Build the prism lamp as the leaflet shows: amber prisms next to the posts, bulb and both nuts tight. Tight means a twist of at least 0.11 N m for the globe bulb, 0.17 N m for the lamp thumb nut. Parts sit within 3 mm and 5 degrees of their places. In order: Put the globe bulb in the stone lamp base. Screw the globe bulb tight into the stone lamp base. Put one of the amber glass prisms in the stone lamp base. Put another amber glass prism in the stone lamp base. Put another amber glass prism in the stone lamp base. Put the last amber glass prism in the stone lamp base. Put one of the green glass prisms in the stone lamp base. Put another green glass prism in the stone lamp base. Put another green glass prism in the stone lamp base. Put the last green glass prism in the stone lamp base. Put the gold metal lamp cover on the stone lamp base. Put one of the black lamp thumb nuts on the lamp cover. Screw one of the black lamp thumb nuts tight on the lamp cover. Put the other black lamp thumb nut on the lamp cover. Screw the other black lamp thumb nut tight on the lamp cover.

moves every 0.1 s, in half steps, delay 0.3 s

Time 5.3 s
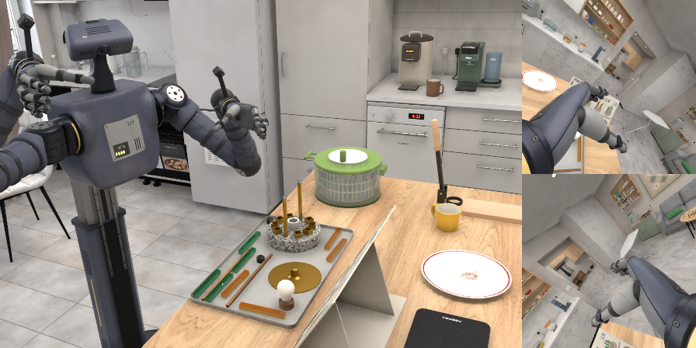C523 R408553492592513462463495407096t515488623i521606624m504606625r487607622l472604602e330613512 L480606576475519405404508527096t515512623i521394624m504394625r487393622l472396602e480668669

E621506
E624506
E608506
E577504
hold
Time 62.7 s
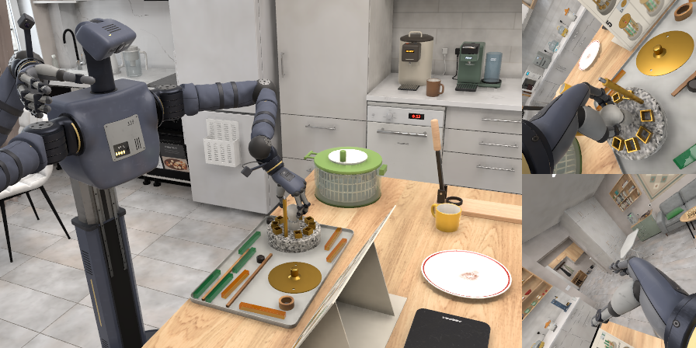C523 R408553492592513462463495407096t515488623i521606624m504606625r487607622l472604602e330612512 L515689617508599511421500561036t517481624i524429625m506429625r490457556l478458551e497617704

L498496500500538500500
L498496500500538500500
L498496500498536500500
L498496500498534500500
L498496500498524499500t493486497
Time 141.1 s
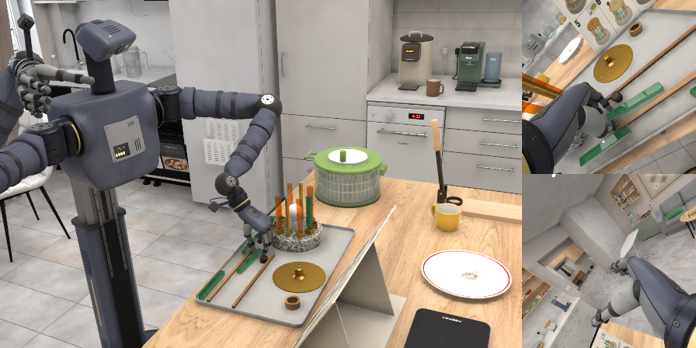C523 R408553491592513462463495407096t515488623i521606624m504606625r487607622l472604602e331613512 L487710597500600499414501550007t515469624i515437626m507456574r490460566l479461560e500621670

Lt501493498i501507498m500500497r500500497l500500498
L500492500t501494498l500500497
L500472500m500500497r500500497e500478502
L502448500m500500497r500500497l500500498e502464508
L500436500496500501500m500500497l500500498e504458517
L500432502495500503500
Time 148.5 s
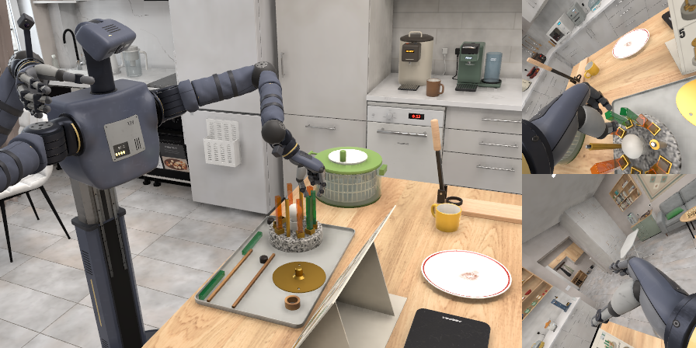C523 R408553491592513462463495407096t515488623i521606624m504606625r487607622l472604602e330613512 L530673615503600497401504512012t515472624i515434625m506457572r490460564l479460557e498601696

L433452478486512503500e492482517
L421472474484512504500e495488512
L446488483491508504500
L482496492
L500500498
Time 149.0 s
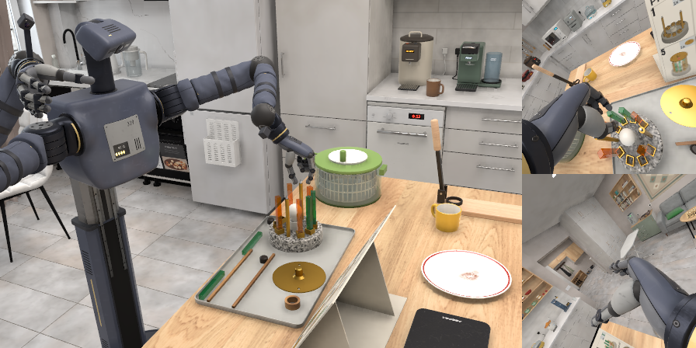C523 R408553492592513462463495407096t515488623i521606624m504606625r487607622l472604602e330613512 L520660611501599489402503518011t515472624i515434625m506457574r490460566l479460559e496597700

hold
hold
hold
L459500486492506502500t500495500i500504500
L418502471486514503500
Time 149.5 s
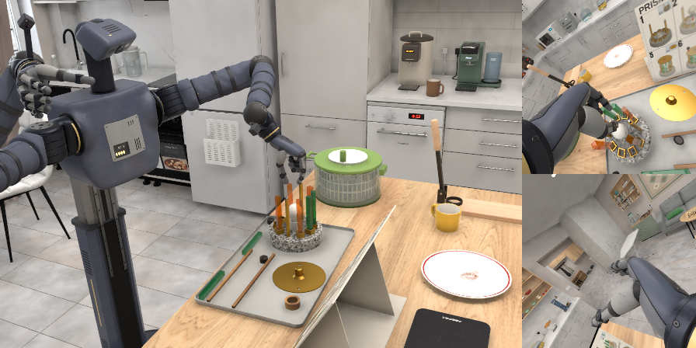C523 R408553491592513462463495407096t515488623i521606624m504606625r487607622l472604602e330613512 L515659609499599487402502521011t515472624i515435625m506457574r490460566l479460559e496596701

L401506467483516506500t500495500i500504500e503502487
L405514466483516506500t500495500i500505500
L418540471482518509500t500496500
L433566478482518511500t500499500i500501500
L451586486482516511500t501494498i501505498m500500499r500500499e509554496
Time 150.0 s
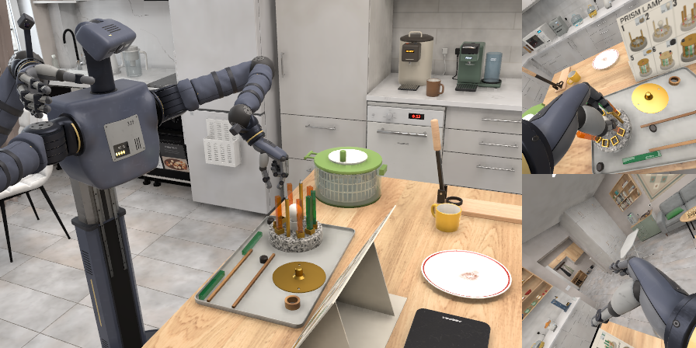C523 R408553492592513462463495407096t515488623i521606624m504606625r487607622l472604602e330613512 L499660604495597477404502529004t515467625i516438625m506457574r490460566l479460559e496597699

L467596490484516508500t500499500i500502500m500499500r500500501e507556496
L480590495489512505500t500496499i500504499m500500499r500500499
L489580497495506503500t501493498i501506498m500500497r500500498l500500498
L496570499t501489496i502510496r500500497
L500564500498500500500t500503501i500497501m500500501r500500501l500501501
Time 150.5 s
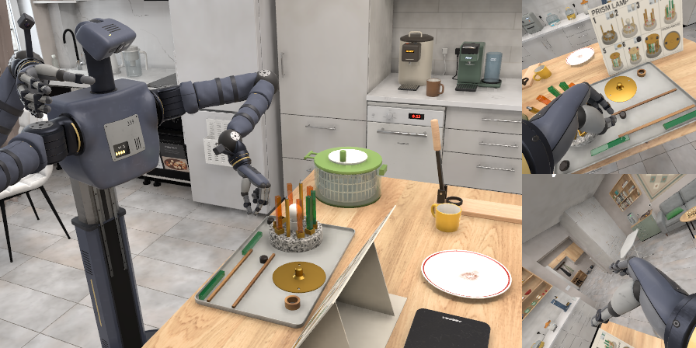C523 R408553492592513462463495407096t515488623i521606624m504606625r487607622l472604602e330612512 L484680598483592465410500543000t515462624i516444625m506456574r490460566l479460559e499608696

L502552501i499496502l500500501
L500538502e501516489
L498520500l501500501e502506491
hold
L500500500
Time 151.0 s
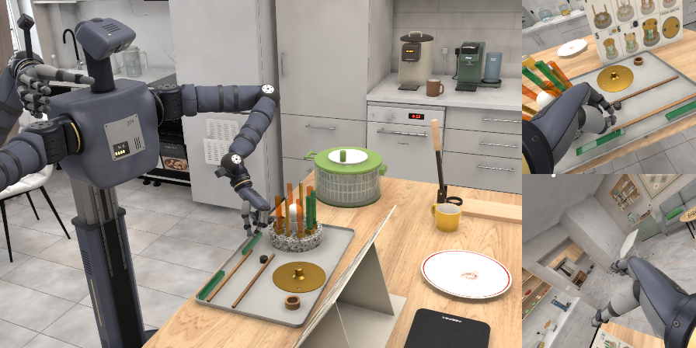C523 R408553491592513462463495407096t515488623i521606624m504606625r487607622l472604602e330612512 L483697598482591464410500545000t515462624i516444625m506456574r490460566l478461559e499620694

hold
hold
L492512502500496500500
L480526503500492500500
L474534502500490500500
L474536502500490500500
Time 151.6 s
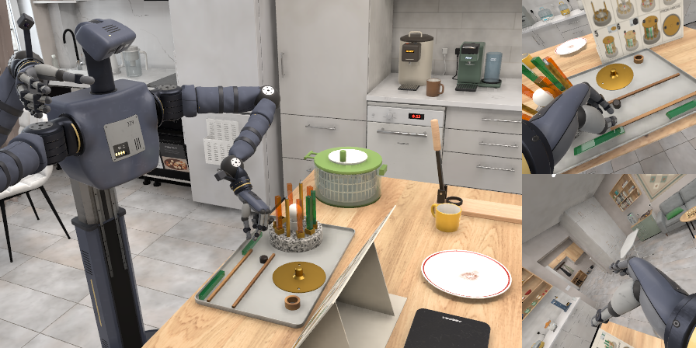C523 R408553492592513462463495407096t515488623i521606624m504606625r487607622l472604602e330613512 L483698598482591463410500545000t515463624i516443626m506456574r490460566l479461560e499620693

L484532502
L493524506
L498512515
L498504523e498496515
L498504525t498501500
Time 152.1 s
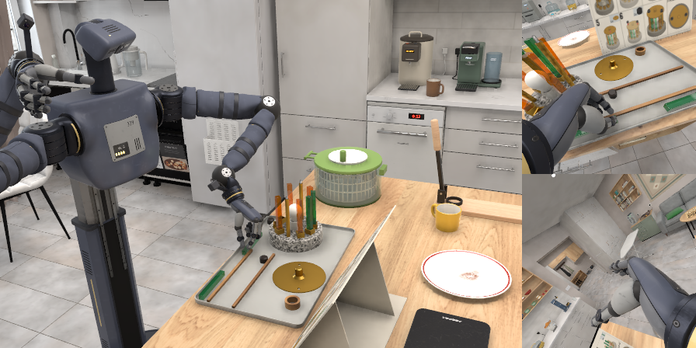C523 R408553491592513462463495407096t515488623i521606624m504606625r487607622l472604602e330613512 L478706598484591462408500538000t515463624i516443626m506456574r490460566l479461560e499628689

L498504523t497502500
L498504517
Lt497503501
Lt497503501
Lt496503501
